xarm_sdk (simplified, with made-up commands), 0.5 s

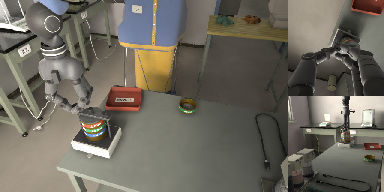R 902 -61 171, 0 0 -100, -28 96 0, 7, tips 0 -15 176, 15 22 178, -15 7 175. Base. Camera 1289 267 580, -75 -19 -63, -24 97 -1
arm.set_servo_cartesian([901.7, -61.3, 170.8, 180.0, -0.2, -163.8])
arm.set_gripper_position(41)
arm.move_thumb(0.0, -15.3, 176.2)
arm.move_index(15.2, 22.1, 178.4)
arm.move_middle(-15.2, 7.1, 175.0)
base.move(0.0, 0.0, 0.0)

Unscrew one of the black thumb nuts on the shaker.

arm.set_servo_cartesian([894.2, -53.0, 170.6, 179.9, -0.2, -102.0])
arm.set_gripper_position(0)
arm.move_thumb(0.0, -7.3, 173.2)
arm.move_index(15.2, 13.0, 175.4)
arm.move_middle(-15.2, 9.1, 176.0)
